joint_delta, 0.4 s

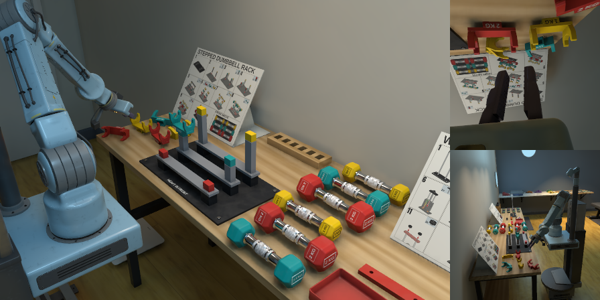R joints -91 38 -41 123 50 -9 -2, 399 397 133, 65 19 -73, -30 95 -2, 21. Torso joints 510. Base. Camera -183 -962 745, 53 70 -47, 79 -61 -2

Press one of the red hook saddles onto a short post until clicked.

R468583549402505534509500
